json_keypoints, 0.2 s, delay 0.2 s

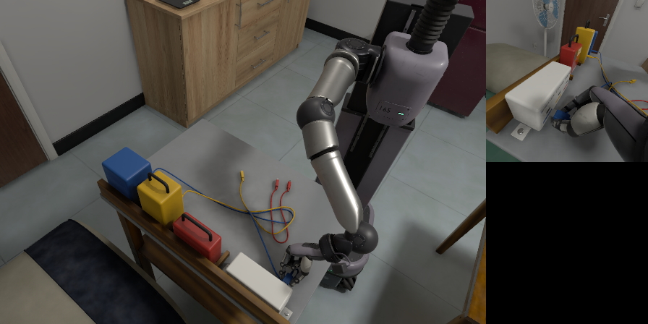R 631 -138 37, 58 -13 -81, -30 -95 -6, 6, tips 13 25 105, 13 50 106, 5 37 56, -8 35 49. Base. Camera 992 -169 788, -65 -20 -73, -36 93 7
{"arm": {"points": [562.0, -123.2, 134.1, 635.3, -125.8, 38.3, 627.6, -150.6, 36.6], "thumb": [13.2, 25.0, 104.8], "index": [13.0, 50.3, 106.2], "middle": [5.1, 37.0, 55.5], "ring": [-8.3, 34.8, 49.2]}, "base": [0.0, 0.0, 0.000]}

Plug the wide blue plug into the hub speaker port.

{"arm": {"points": [567.1, -123.3, 136.2, 637.8, -129.7, 39.0, 631.7, -148.7, 37.8], "thumb": [13.4, 33.3, 102.8], "index": [14.3, 41.8, 103.7], "middle": [5.0, 36.8, 56.1], "ring": [-8.3, 34.9, 49.1]}, "base": [0.0, 0.1, 0.000]}
